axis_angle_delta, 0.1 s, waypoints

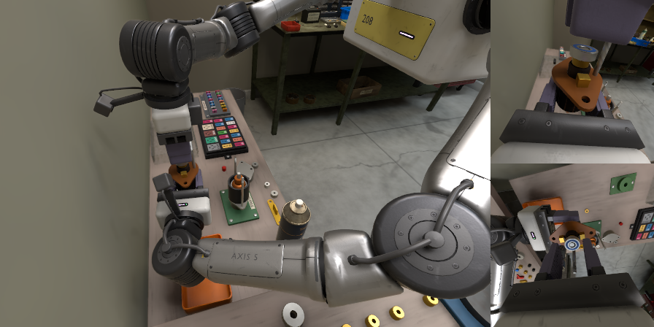R 561 108 302, 0 0 -100, 1 -100 0, 36. L 561 104 212, -12 -99 0, -99 12 0, 43. Base. Camera 542 468 591, -21 -69 -69, -96 27 3

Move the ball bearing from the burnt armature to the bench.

right position: 0.0 0.0 -2.7; rotation: 0.63 -0.21 -0.75 0.4
left position: 0.1 -0.1 0.1; rotation: 0.38 0.88 0.29 0.8; gripper: 3.4
base: 0.0 0.0 0.0
